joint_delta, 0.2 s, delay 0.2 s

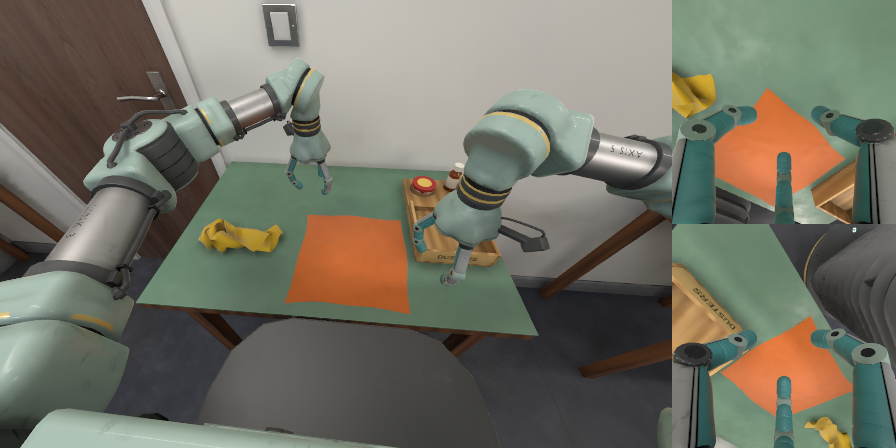R joints 95 42 -79 128 -121 124 110, 377 -167 152, 0 -1 -100, -42 91 0, 65, tips 0 -41 146, 35 20 147, -35 20 147. L joints 91 20 -81 70 -133 116 -4, 614 112 126, 7 -3 -100, 96 -26 7, 65, tips 0 41 146, 35 -21 146, -35 -20 146. Torso joints 265. Base. Head 5 47. Camera 106 7 520, 67 6 -74, 9 -100 0

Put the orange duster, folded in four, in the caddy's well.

R440305473466437470638501t500500500i500500500m500499500 L470403498439477503626499t500500500i500500500m500500500 B500500500
